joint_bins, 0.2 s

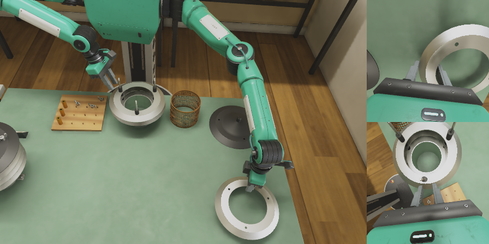R joints 121 23 -116 121 -74 44 8, 452 28 157, 5 37 -93, 99 -17 -1, 25. L joints 91 41 -110 31 -73 81 -108, 740 596 43, -1 0 -100, 99 -12 -1, 47. Torso joints 556. Camera 1215 336 945, -62 -1 -79, -11 99 8

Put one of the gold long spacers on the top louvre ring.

126 147 123 127 133 133 105 57 141 138 126 152 123 132 136 85 128
